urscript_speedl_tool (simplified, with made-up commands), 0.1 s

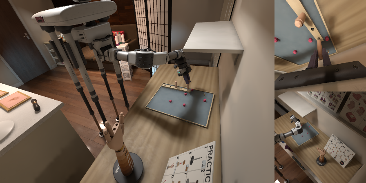R 318 576 822, 29 91 -31, 73 0 68, 15. Base. Camera 680, -8 60 80, 99 14 0

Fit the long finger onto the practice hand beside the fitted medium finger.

speedl(in_tool([-0.047, -0.146, -0.137, 0.00, 0.00, 0.00]), a=5)
rq_move(255)
set_base([0.000, 0.000, 0.00])
